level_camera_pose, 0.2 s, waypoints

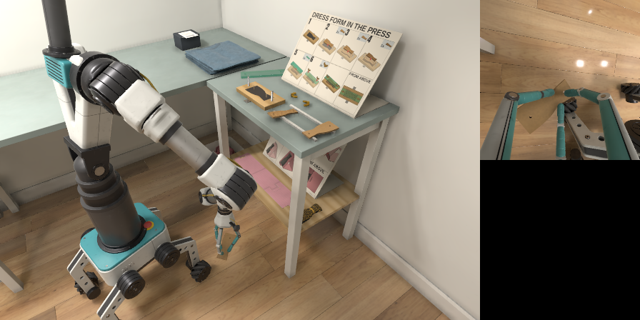R -123 1117 757, -9 97 -24, -98 -12 -13, 26, tips 0 -20 199, 15 9 198, -18 12 199. Base. Camera 1382, -3 63 77, 100 5 0
R469779439491597476402488487026t500500500i500500500m500500500 B500500500

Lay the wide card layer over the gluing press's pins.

R469772439491597476402488487011t500503499i500499500m502496499
